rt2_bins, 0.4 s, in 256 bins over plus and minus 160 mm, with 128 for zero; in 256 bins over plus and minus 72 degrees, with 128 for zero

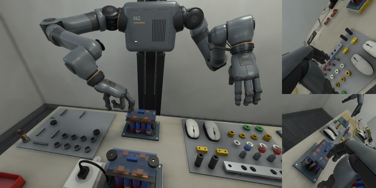R 493 -101 878, 1 1 -100, -4 100 1, 66, tips 17 8 123, 27 90 124, 6 92 124, -13 40 67. L 438 346 946, -13 27 -96, -98 11 16, 96, tips 17 13 122, 29 -106 123, 6 -107 125, -18 -107 121. Base. Camera 885 39 1190, -85 -10 -52, -11 99 -2

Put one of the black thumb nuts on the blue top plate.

0 144 58 112 128 128 167 155 128 133 128 127 117 128 128 116 128 128 128 128 128 128 128 128 128 128 0 128 128 128 128 128 128 128 128 128 128 128 128 128 128 128
